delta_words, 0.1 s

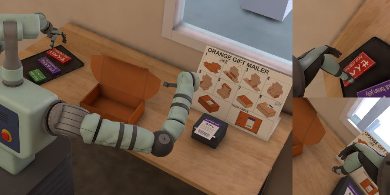R 210 1137 1352, -14 98 11, 28 -7 96, 35, tips 12 16 104, 17 63 105, 3 63 106. L -386 1236 1832, -1 100 0, -64 0 -77, 77, tips 12 6 105, 18 -84 105, 3 -84 106. Base. Camera 1323, 4 65 76, 100 -6 0

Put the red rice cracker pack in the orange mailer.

R right 0 tipaway 0 open 1t500500500i500500500m500500500 L up 1m500500500 B500500500
